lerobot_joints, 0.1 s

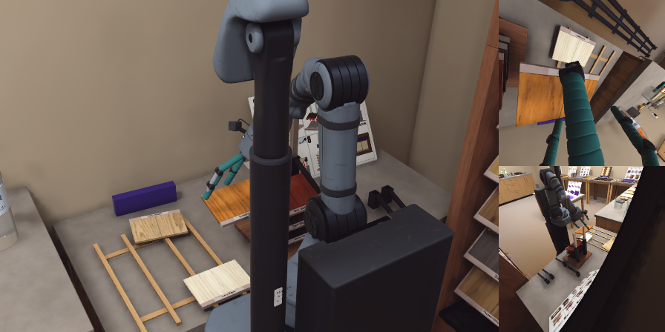R joints 54 -44 -1 132 25 58 64, 438 -29 228, 20 47 -86, -90 44 3, 127. Torso joints 703. Base. Camera -567 495 1037, 73 -43 -53, -51 -86 0
{"j1.pos": 54.1, "j2.pos": -44.0, "j3.pos": -0.7, "j4.pos": 131.6, "j5.pos": 25.3, "j6.pos": 57.7, "j7.pos": 63.5, "grip.pos": 99, "t1.pos": 703.4, "forward.pos": 0.0, "left.pos": 0.0, "turn_left.pos": 0.0}

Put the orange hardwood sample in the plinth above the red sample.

{"j1.pos": 62.5, "j2.pos": -40.7, "j3.pos": 1.4, "j4.pos": 125.6, "j5.pos": 20.6, "j6.pos": 66.7, "j7.pos": 53.0, "grip.pos": 95, "t1.pos": 703.4, "forward.pos": 0.0, "left.pos": -0.1, "turn_left.pos": 0.0}
